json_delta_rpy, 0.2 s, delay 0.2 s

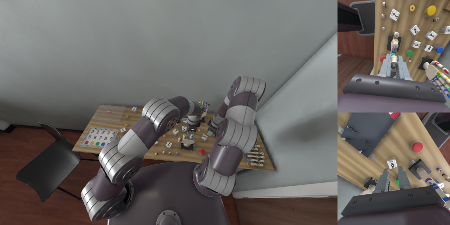R 352 -375 162, -1 0 -100, -65 76 1, 26. L 342 -198 255, 0 1 -100, 97 -25 0, 18. Base. Camera 17 -15 905, 60 -9 -79, -15 -99 0

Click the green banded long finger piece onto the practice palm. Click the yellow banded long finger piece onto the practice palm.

{"right": {"position": {"x": -0.3, "y": 0.4, "z": 0.3}}, "left": {"grip": 0.00}}
